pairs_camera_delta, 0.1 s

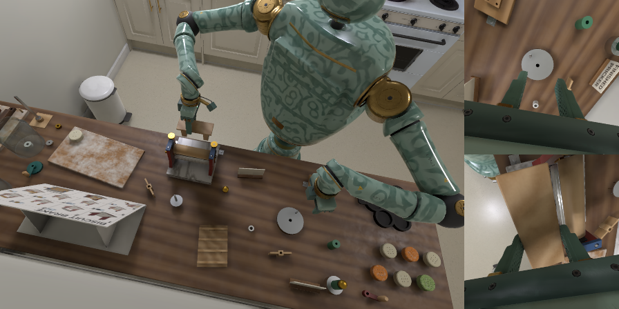R -162 -115 1008, -11 63 77, -16 75 -64, 55. L 274 163 848, 3 51 86, 5 86 -51, 44. Base. Camera 1014, 8 -48 -87

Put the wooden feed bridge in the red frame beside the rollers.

R: position x=-5 y=+16 z=+30 rotation rx=-0.2 ry=-0.5 rz=+0.0 grip=-10 | L: position x=+0 y=+0 z=+0
